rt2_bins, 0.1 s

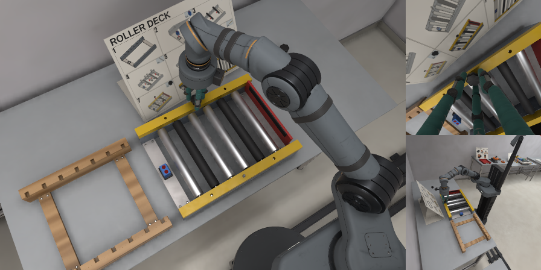R 656 102 943, 0 0 -100, 14 -99 0, 34. Base. Camera 249 351 1783, 32 -23 -92, -49 -87 5

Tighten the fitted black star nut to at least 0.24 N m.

0 128 128 128 128 128 169 168 128 128 128
